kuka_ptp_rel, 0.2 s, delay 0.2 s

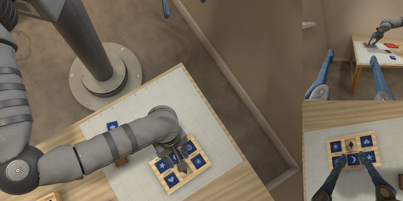R joints 79 62 -102 101 -150 82 69, 568 -442 31, 32 -29 -90, -67 -74 0, 44. L joints 19 55 -50 134 18 -25 -138, 462 53 165, 63 -75 -20, -77 -64 -3, 124. Camera 486 -453 868, -7 22 -97, 97 26 -1

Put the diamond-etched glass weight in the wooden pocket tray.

R: PTP_REL {A1 1.21, A2 1.98, A3 0.25, A4 3.55, A5 0.34, A6 3.07, A7 0.35}
R: GRIP(56.1)
